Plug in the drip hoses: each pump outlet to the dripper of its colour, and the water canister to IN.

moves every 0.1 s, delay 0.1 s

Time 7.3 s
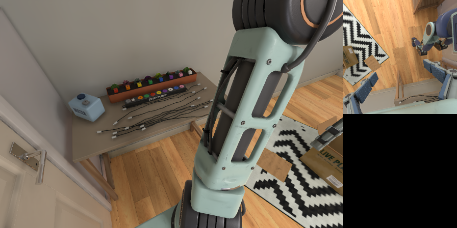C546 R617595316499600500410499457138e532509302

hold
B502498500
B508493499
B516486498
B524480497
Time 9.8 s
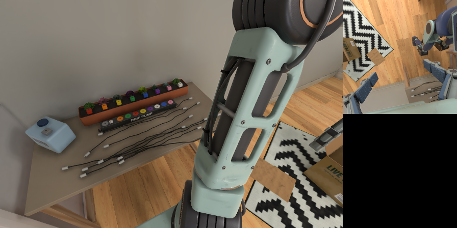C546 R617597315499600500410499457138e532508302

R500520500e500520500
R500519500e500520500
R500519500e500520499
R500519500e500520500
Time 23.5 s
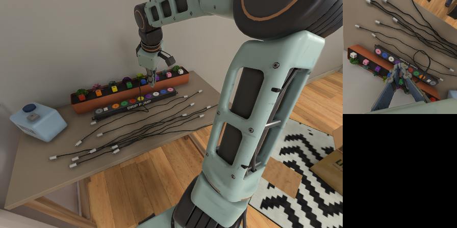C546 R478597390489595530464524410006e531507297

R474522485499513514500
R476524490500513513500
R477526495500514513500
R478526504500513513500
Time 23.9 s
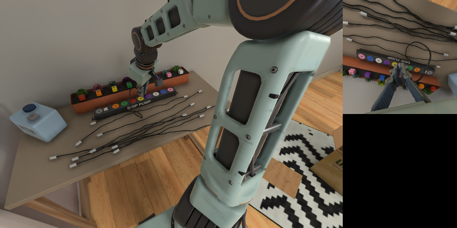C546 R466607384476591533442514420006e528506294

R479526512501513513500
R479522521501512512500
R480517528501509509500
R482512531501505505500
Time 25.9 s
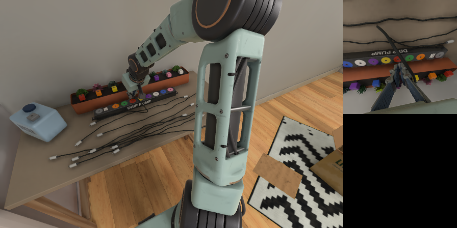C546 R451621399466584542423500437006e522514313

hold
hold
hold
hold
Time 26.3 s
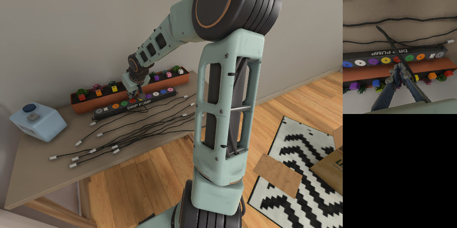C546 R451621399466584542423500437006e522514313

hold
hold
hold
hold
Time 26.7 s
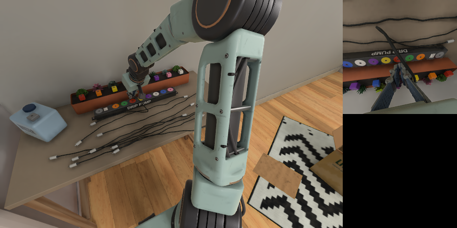C546 R451621399466584542423500437006e522514313

hold
hold
hold
hold
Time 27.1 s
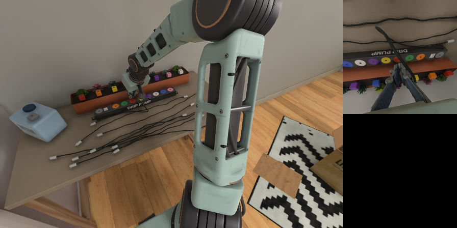C546 R451621399466584542423500437006e522514313

hold
hold
hold
hold
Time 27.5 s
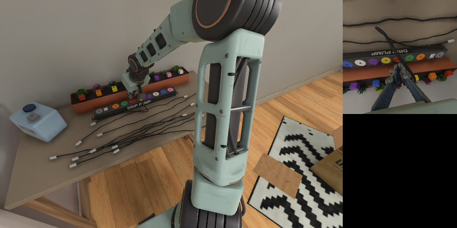C546 R451621399466584542423500437006e522514313

hold
hold
hold
hold
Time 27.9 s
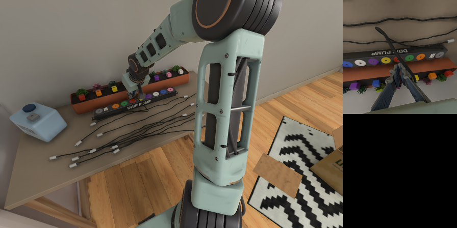C546 R451621399466584542423500437006e522514313

hold
hold
hold
hold
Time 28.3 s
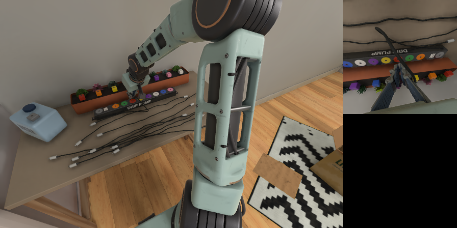C546 R451621399466584542423500437006e522514313

hold
hold
hold
hold
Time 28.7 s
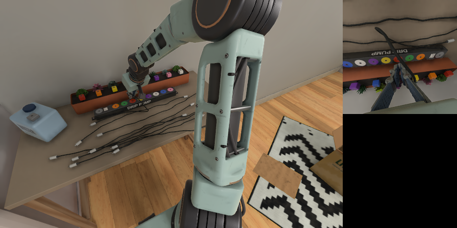C546 R451621399466584542423500437006e522514313

hold
hold
R500492500500500500540
R500485500500500500540
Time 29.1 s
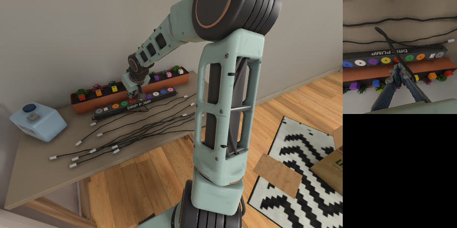C546 R451621399466584542423500437006e522514313

R501482500500500500540
R501485500500500500540
R500491500500500500540
R500497500500500500540
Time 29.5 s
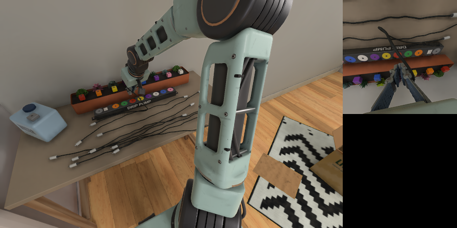C546 R451615399466584542423500437006e523512310

R499499500500500500540
R500500500500500500540
R500500500500500500540
R500500500500500500540
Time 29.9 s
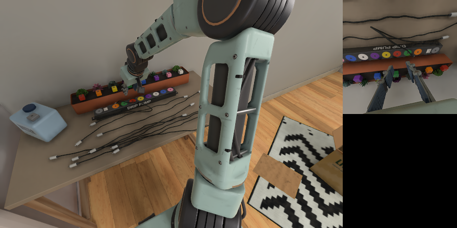C546 R451614399466584542423500437050e523512310

R500500500500500500540
R500500500500500500532
hold
hold
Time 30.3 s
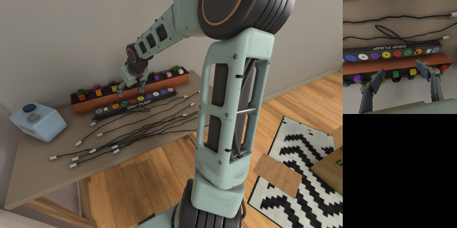C546 R451614399466584542423500437107e523512310

hold
hold
hold
hold
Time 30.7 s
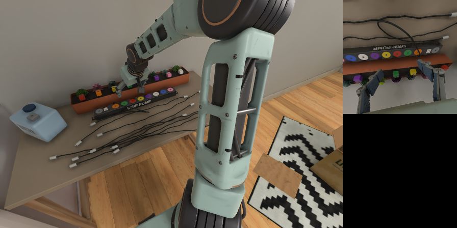C546 R451614399466584542423500437110e523512310

hold
hold
hold
hold
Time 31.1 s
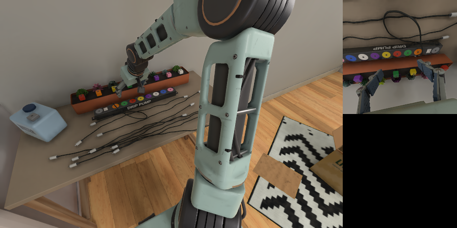C546 R451614399466584542423500437110e523512310

hold
hold
hold
hold
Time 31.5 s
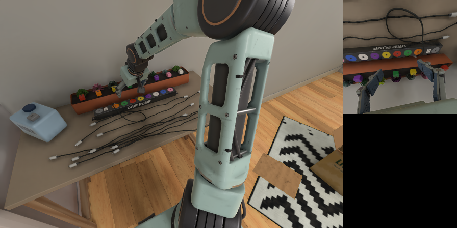C546 R451614399466584542423500437110e523512310

hold
hold
hold
hold
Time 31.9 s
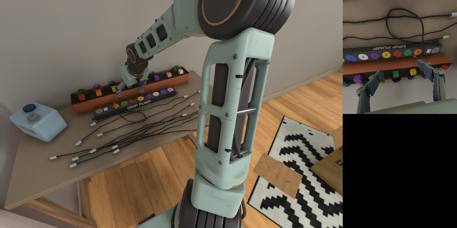C546 R451614399466584542423500437110e523512310

hold
hold
hold
hold
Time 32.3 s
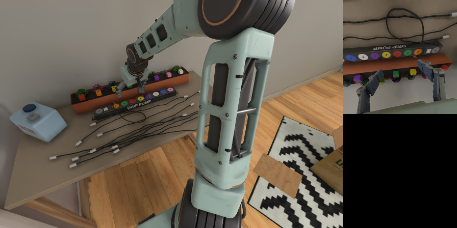C546 R451614399466584542423500437110e523512310

hold
hold
hold
hold
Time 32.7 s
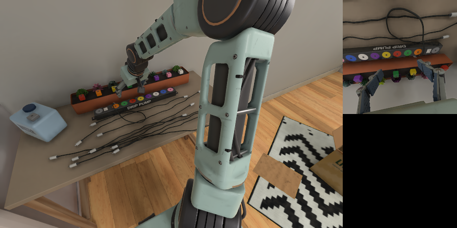C546 R451614399466584542423500437110e523512310

hold
hold
hold
hold
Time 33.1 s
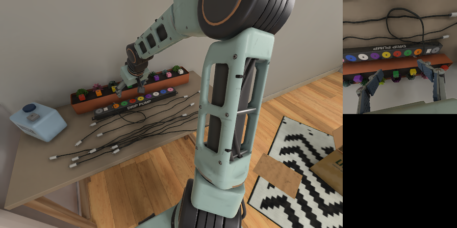C546 R451614399466584542423500437110e523512310

hold
hold
hold
R500500500498504500460
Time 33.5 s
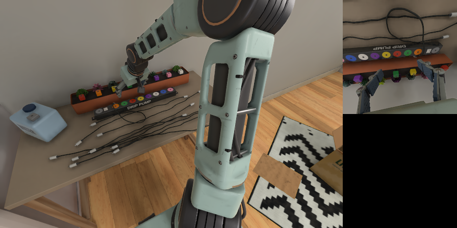C546 R451614399466584542423500437110e523512310

R499499500495509501460
R499497499493513502460e493500501
R500497499492515502460
R500497499491516502460
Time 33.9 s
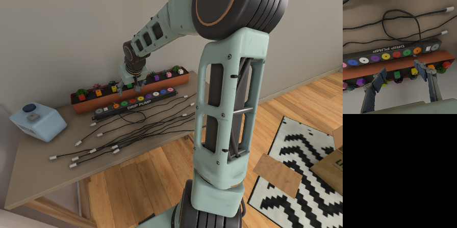C546 R451613399469586540416495447084e521512310

R499497500491517502460
R500498500491517502460
R500498500491516502468
R500497500491516502500
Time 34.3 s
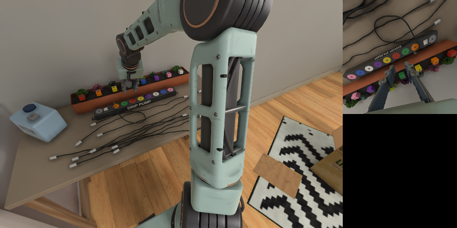C546 R451612399476591535405486471026e517512311

R499497499491516502500
R499498499491516502500
R500498500491516502500
R501498500491516502500
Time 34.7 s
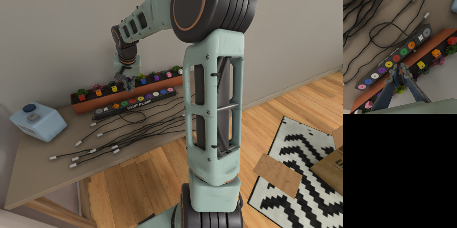C546 R450611399482595526402481501008e513515314

R500498500491516502500
R500497501491516502500
R500497500491516502500
R501498500491517502500
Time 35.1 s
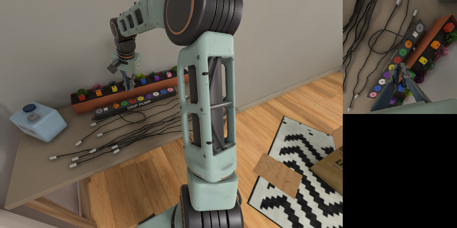C546 R450610399485597516406480528008e510517318

R500498500491517503500
R500498500491516503500
R500498500491516502500
R500498500491516502500e499509512
